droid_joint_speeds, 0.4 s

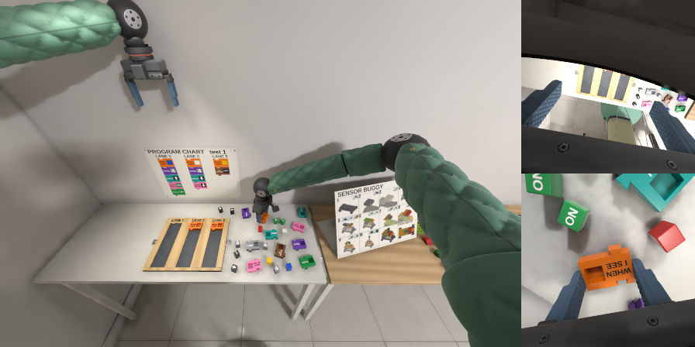R joints 86 23 -119 99 -100 60 23, 708 -6 20, 0 0 -100, -83 55 0, 57. L joints 121 55 -104 100 109 -98 44, 756 351 575, 0 0 -100, 0 -100 0, 110. Torso joints 750. Camera 151 4 760, 77 0 -63, 0 -100 0

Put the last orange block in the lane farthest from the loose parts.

[0.07, 0.01, 0.00, 0.05, 0.05, 0.02, 0.00, 0.57, 0.00, 0.00, 0.00, 0.00, 0.00, -0.01, 0.00, 0.00, -0.004]
